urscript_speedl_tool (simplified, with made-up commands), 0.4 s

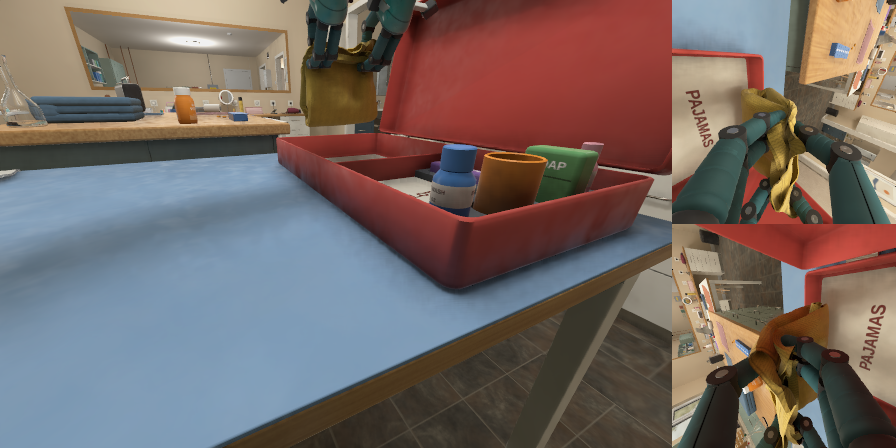R 62 -80 633, -30 65 70, 27 76 -59, 1, tips 0 -14 146, 12 4 147, -12 5 148. L -37 -81 584, -23 64 73, -29 -76 58, 2, tips 0 13 146, 12 -6 148, -12 -6 148. Base. Head 0 24. Camera 130, 0 41 91, 100 0 0

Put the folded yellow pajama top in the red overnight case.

right: speedl(in_tool([0.012, 0.019, 0.070, 0.11, 0.05, -0.06]), a=5)
right: rq_move(255)
right: set_thumb([0.000, 0.000, 0.000])
right: set_index([0.000, 0.000, 0.000])
right: set_middle([0.000, 0.000, 0.000])
left: speedl(in_tool([-0.007, -0.022, 0.069, -0.13, -0.03, -0.05]), a=5)
left: rq_move(255)
left: set_thumb([0.000, 0.000, 0.000])
left: set_index([0.000, 0.000, 0.000])
left: set_middle([0.000, 0.000, 0.000])
set_base([0.000, 0.000, 0.000])
set_head([0.00, 0.00])
